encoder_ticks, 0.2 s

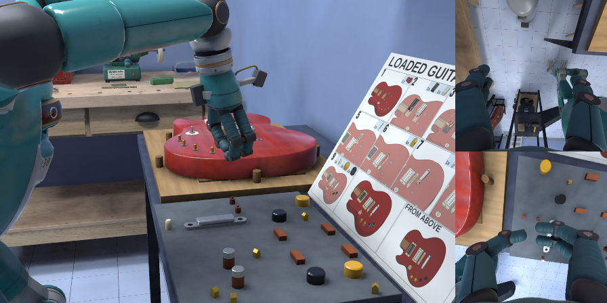R joints 99 100 -59 116 -79 84 -61, 478 -345 950, 19 4 -98, 22 -98 0, 12, tips 0 -15 129, 12 14 130, -12 14 131. L joints 112 121 -63 121 -63 102 -59, 341 417 1026, 1 0 -100, 0 -100 0, 126, tips 0 75 145, 12 -74 147, -12 -74 147. Torso joints 380. Base. Camera 287 -1158 1209, 21 93 -29, 98 -22 0
3170,3189,1378,3363,1144,3003,1358,12,0,-15,129,12,14,130,-12,14,131,3324,3429,1334,3422,1335,3210,1373,126,0,75,145,12,-74,147,-12,-74,147,380,0,0,2048

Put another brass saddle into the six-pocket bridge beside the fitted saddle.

3115,3286,1370,3349,1174,2936,1244,12,0,-15,129,12,14,130,-12,14,130,3324,3428,1335,3421,1334,3210,1373,126,0,75,145,12,-74,147,-12,-74,147,380,0,0,2048
